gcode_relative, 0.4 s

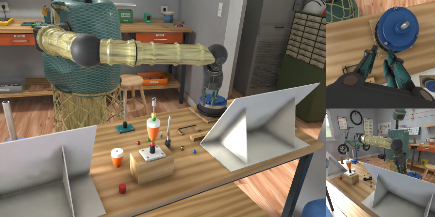R 718 264 119, -24 21 -95, 63 78 1, 26. Camera 1502 -578 613, -72 54 -44, 58 81 5

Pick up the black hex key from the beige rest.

G91 G1 X-0.1 Y-51.6 Z-8.1 A4.4 B5.1 C-23.9 S29.9
